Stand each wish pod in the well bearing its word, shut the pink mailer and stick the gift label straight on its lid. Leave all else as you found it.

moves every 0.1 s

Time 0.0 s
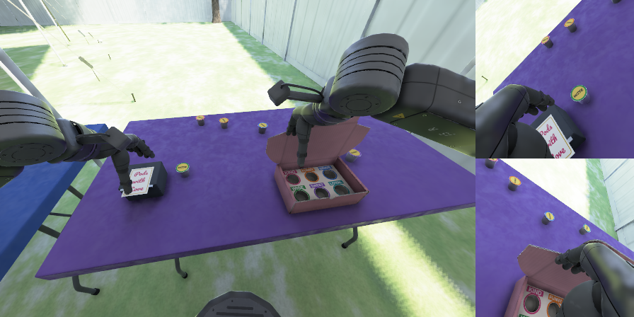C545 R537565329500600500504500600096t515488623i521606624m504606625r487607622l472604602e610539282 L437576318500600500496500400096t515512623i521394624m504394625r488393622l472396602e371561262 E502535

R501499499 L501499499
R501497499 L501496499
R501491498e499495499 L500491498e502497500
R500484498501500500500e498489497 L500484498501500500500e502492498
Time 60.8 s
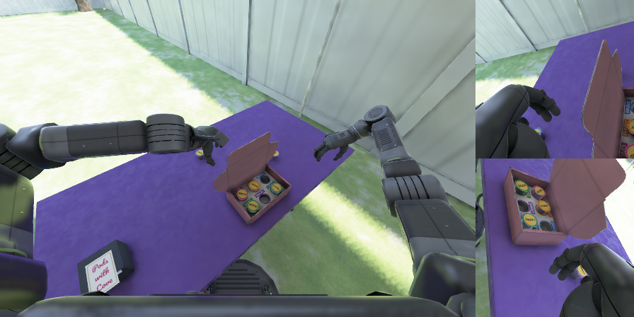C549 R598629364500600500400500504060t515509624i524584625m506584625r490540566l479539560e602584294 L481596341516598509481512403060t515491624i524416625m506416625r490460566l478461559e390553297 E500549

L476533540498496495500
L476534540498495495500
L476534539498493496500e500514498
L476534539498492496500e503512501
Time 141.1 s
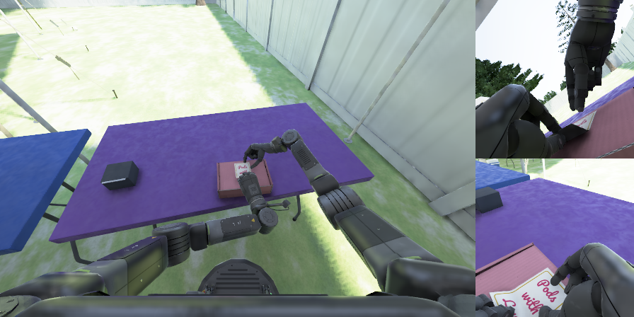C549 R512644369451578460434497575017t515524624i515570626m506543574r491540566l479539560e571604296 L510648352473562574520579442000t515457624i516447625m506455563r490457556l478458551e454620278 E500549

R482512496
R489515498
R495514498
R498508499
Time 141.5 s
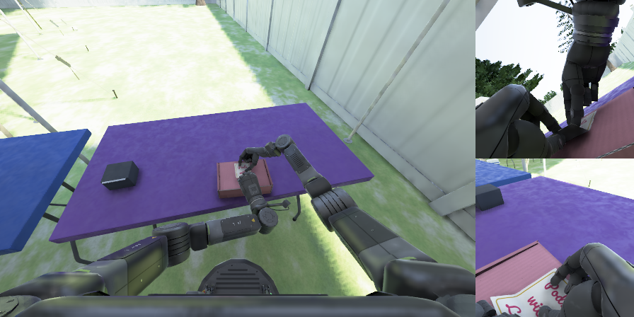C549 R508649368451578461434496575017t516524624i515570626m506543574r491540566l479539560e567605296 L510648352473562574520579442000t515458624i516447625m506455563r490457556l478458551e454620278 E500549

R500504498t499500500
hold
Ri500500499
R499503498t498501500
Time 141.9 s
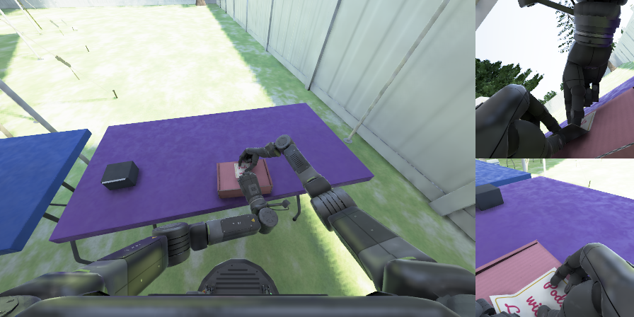C549 R508650368451578461434496575018t517524624i515569626m506543574r491540566l479539560e567605296 L510648352473562574520579442000t515458624i516447625m506455563r490457556l478458551e454620279 E500549

Rt497501500 L500497500t501496499i501505498
L499494502t500499500i500499500e498496505
Rt498505499i500496499m500500499r499501499l500500499 L498491503t500501500e497494509
Rt499509498i501491498m500500497r500500497l500500497 L498489505t500501499i499498500e496493511
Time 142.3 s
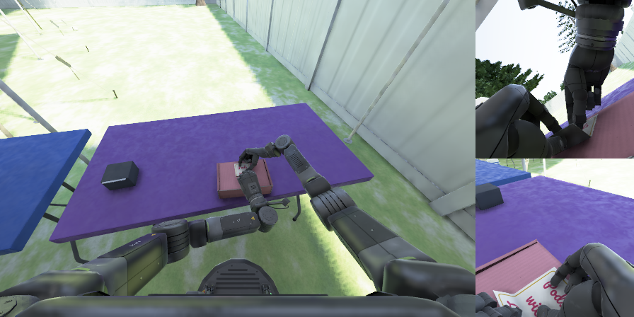C549 R508650368451578461434496575016t517525624i516567624m506543574r490540565l478539559e567605296 L510646354473562574520579442000t515461625i517447625m506455563r490457556l478458551e453619280 E500549

Rt499511498i501490498r500500497l501500497 L498489506t500501499i500497500e497494510
R499502498501500500500m500500497r500500497 L498488508t500500499i499496500
Rt497497501i499508502m500500502r500500502l500500502 L499488508t501502499i499493500m500502503r500502503l500501503
Rt495494501r500500502l500500502 L499490507t502502499m500501503r500501503
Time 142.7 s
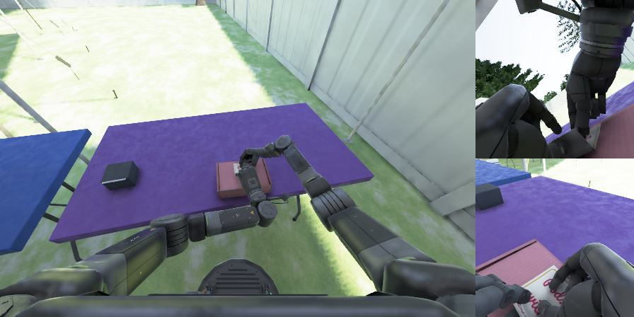C549 R508650368451578461434496575010t519529623i516565624m507543572r490540564l479539558e567605296 L509643357473562574520579442007t513470625i516441625m507456565r490458558l478459552e453617284 E500549

Rt494493501i499508502r500500502 L499491505t502501499m500501507r500502506l501502506
Rt493493501m500500501r500500501l500500501 L499490503t503497498m500500505r500501504l501501503
Rt493493501 L500490501t503495498i500499500r500500504
Rt493493501 L500493500t503491498m500500502r500500502l500500502
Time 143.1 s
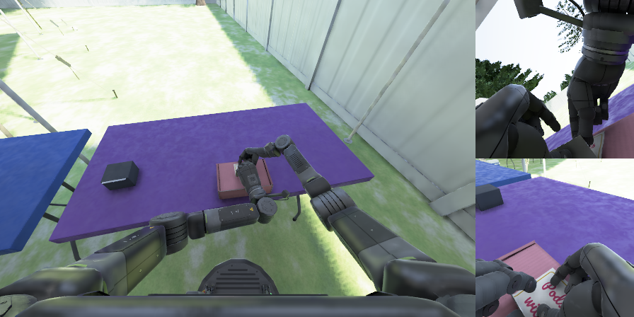C549 R507650368451578461434496575017t518524624i515569626m507543574r490540566l479539559e567605296 L509640358473562574520579441017t514479625i516438625m507456570r490459563l479460556e452616285 E500549

Rt492495501 Lt503487498m500500502r500500502
Lt503485497m500500502r500500502
Rt491496500 Lt502483497m500500502r500500502l500500502
L500496499t502483496m500500502r500501501
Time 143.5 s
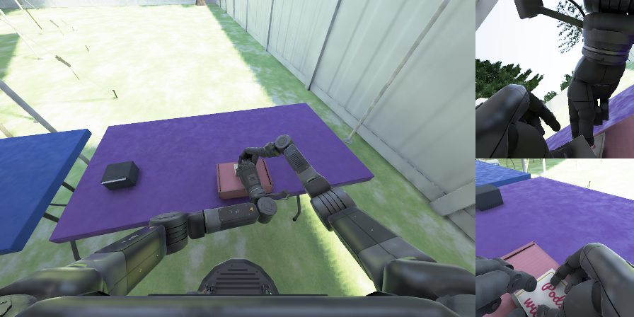C549 R507650368451578461434496575017t518524625i515569626m507543574r490540566l478539559e567605296 L509640359473562574520579442014t516476625i516438625m507457573r490459566l478461559e452616285 E500549

Rt490496500 L500493500t502482496r500501501l501500501
Rt490496500 L500489500t502481496
R501505497 L500487500t502481495
Rt489496500 L500487500t502482495
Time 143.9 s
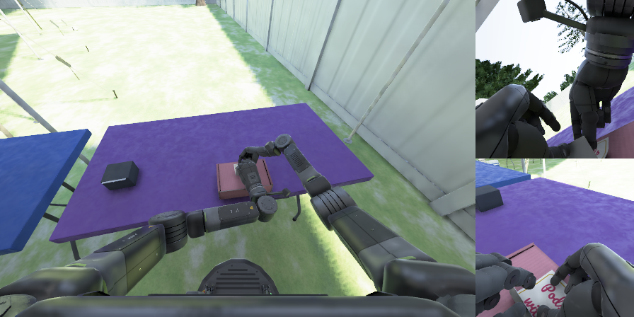C549 R508650369451578461434496575018t515523625i515569626m507543574r490540566l478539559e567604297 L509637359473561574520579442001t517464623i516438625m507456574r490460566l479460559e452616286 E500549

Rt490497500 L499487500t500490498
L498493499t498507502
Rt492498499 L498496499t498510503
L499498499t499508502
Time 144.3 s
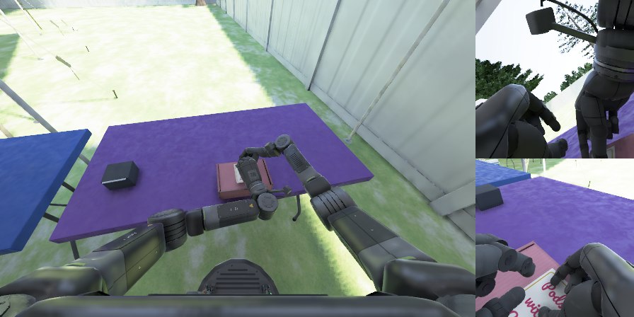C549 R507650369451578461434496575018t515523625i515569626m507543574r490540566l478539559e567605297 L509634359473562574520579442004t515466624i516438625m507456574r490460566l479460559e451615287 E500549

hold
R500505498
Rt493499500
hold
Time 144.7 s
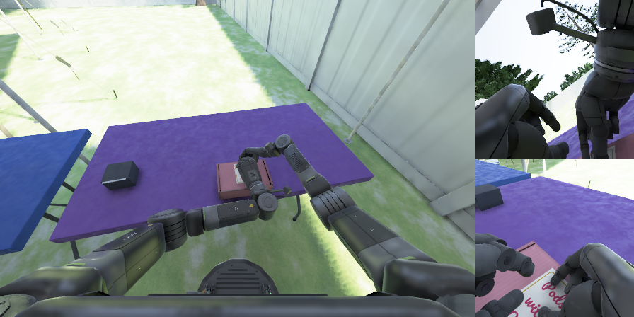C549 R507650369451578461434496575018t515523624i515569626m507543574r490540566l478539559e567605297 L509634359473562574520579442006t515469624i516438625m507456574r490460566l479460559e451615287 E500549

hold
hold
Rt493500500 L499500501
hold
hold
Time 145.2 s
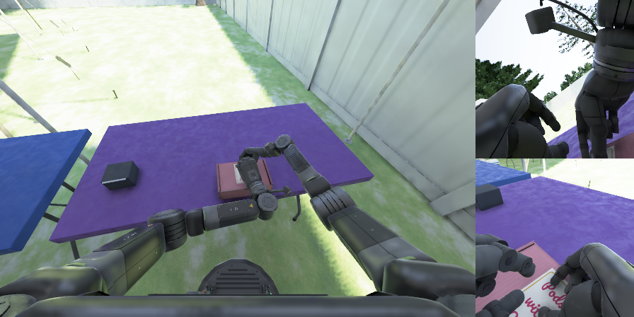C549 R507650369451578461434496575018t515523625i515569626m507543574r490540566l478539559e567605297 L509634359473562574520579442006t515469624i516438625m507456574r490460566l479460559e451615287 E500549

hold
R500505498498500500500t493501499 L492493496t500504500i500496500
R500504498495500500500 L485487492t500509500i500491500e481499503
R499504499495500499500t492500499 L475486490t500514500i500486501
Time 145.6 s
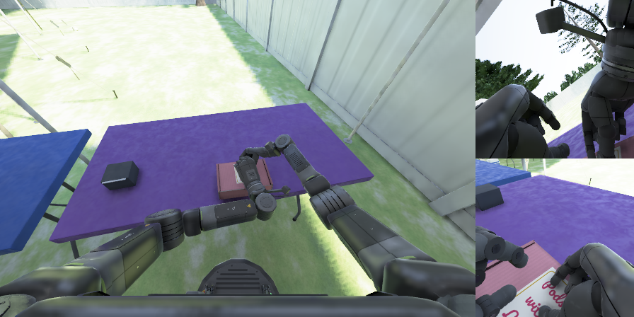C549 R507650369451577459434499575017t515525624i515569626m507543574r490540566l478539559e566604298 L506632358473562574520579442012t515472624i516434625m507456574r490460566l479460559e448615287 E500549

R499502499 L470488490
R500497498502499500500 L464491489i499494500
R501492496505499500500t494501500 L461492489
R502488489505500501500 L459493489e458497494
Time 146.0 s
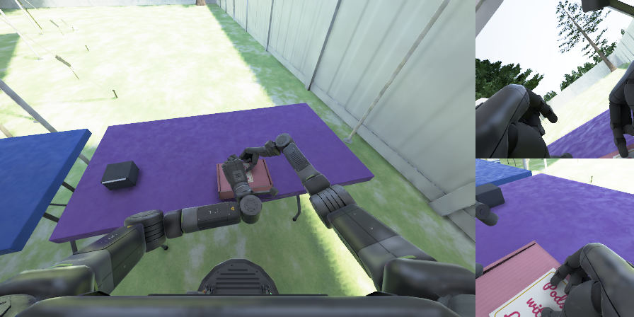C549 R508649368452577459434499575017t509524624i515569626m507543574r490540566l478539559e567604297 L494628354474562574520578441028t515483624i515423625m507456574r490460566l479460559e434615285 E500549

R502488479t502500500 L459493488e459494494
R503494476t506500500 L460493488e460493492
R502501478t506500500 L462493489e463493490
R501506486 L475496493
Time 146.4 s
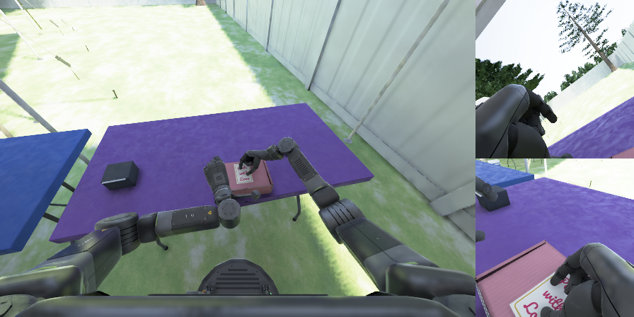C549 R508647360451578461434496575017t513524624i515569626m507543574r490540566l478539559e573610289 L478626350474562574520579442029t515483624i515423625m507456574r490460566l479460559e418613282 E500549

R500508494501500500500t502500500 L489498497
R500509499
R501509499
hold
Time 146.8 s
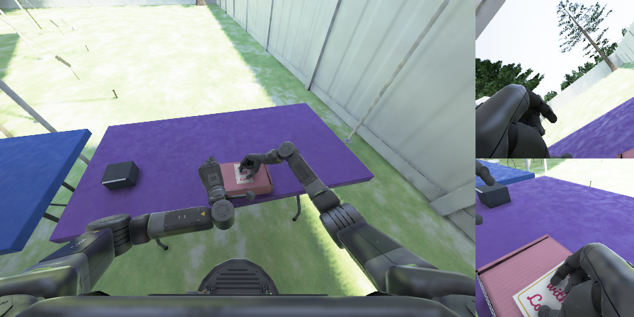C549 R509650359451578462434495575017t516525624i515569626m507543574r490540566l478539559e574612287 L475625349473562574520579442029t515483624i515423625m507456574r490460566l479460559e415613281 E500549

R500503498
Rt497499501
hold
hold
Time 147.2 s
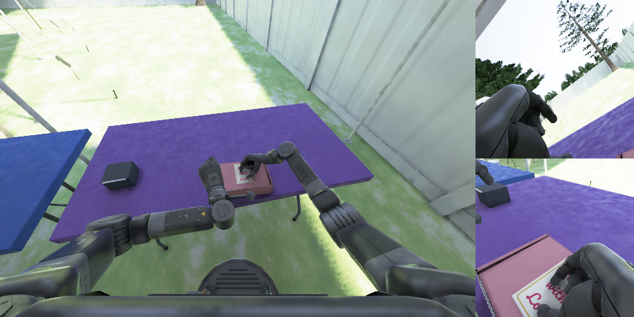C549 R509650359451578462434496575016t517525624i515569626m507543574r490540566l478539559e573612288 L475625349473562574520579442029t515483624i515423625m507456574r490460566l479460559e416613282 E500549

R499495498t496492500i500506500
R502486499499500500500t496489500i500508500
R514477502t497489500
R528472507t501497500
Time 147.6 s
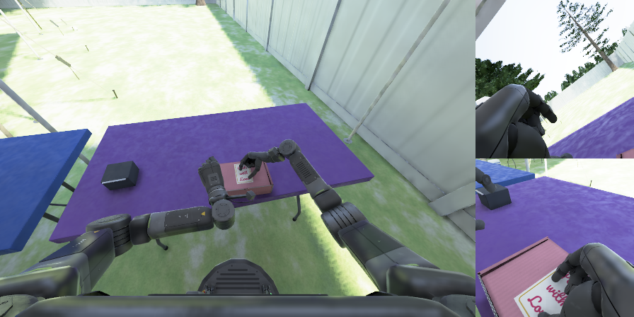C549 R511646359451578461434496575029t513516625i515576626m507543574r490540566l478539559e575611288 L475625349473562574520579442029t515483624i515423625m507456574r490460566l479460559e416613281 E500549

R538471509
R541471509e523484507
R541473509t501501500
R541472510
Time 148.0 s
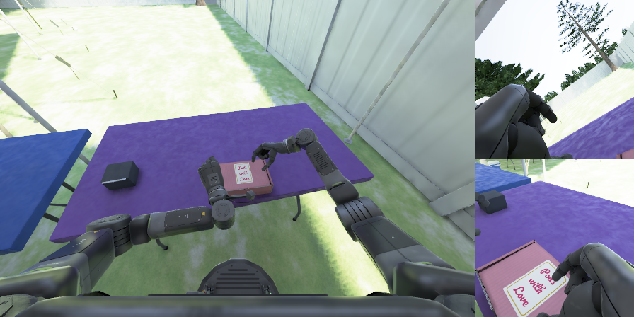C549 R524637363451578461434496575029t515516625i515577626m507543574r490540566l478539559e584605290 L475625349473562574520579442029t515483624i515423625m507456574r490460566l479460559e416613281 E500549

R539472509
R538473508
R525482505
hold
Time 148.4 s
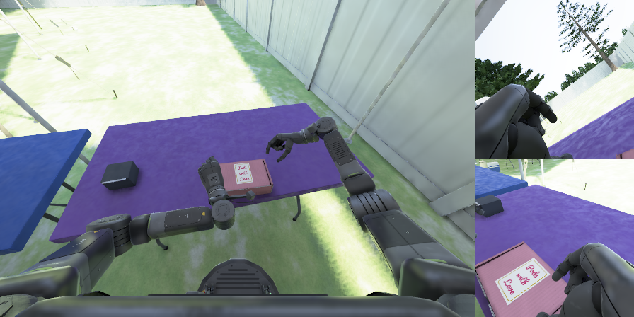C549 R539626366451578461434496575029t515516625i515577626m507543574r490540566l478539559e589599292 L475625349473562574520579442029t515483624i515423625m507456574r490460566l479460559e415613281 E500549

hold
hold
hold
hold
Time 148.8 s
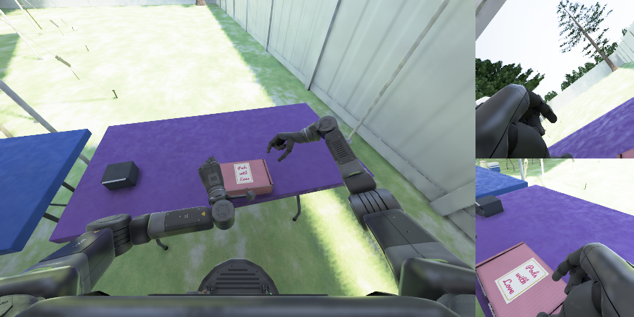C549 R540626367451578461434496575029t515516625i515577626m507543574r490540566l478539559e589599293 L475625349473562574520579442029t515483624i515423625m507456574r490460566l479460559e415613281 E500549

hold
hold
hold
hold
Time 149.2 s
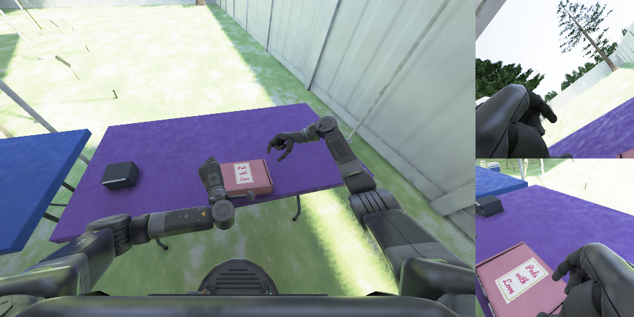C549 R540626367451578461434496575029t515516625i515577626m507543574r490540566l478539559e589599293 L475625349473562574520579442029t515483624i515423625m507456574r490460566l479460559e415613281 E500549

hold
hold
hold
hold
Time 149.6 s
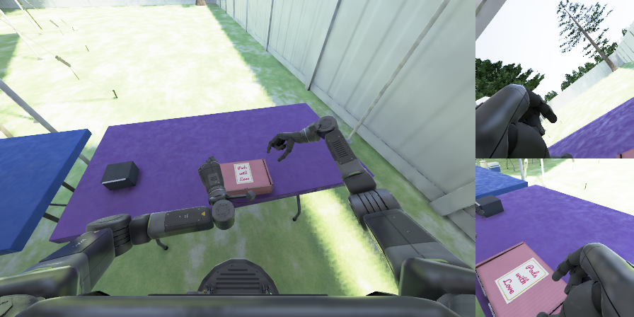C549 R540626367451578461434496575029t515516625i515577626m507543574r490540566l478539559e589599293 L475625349473562574520579442029t515483624i515423625m507456574r490460566l479460559e415613281 E500549

done
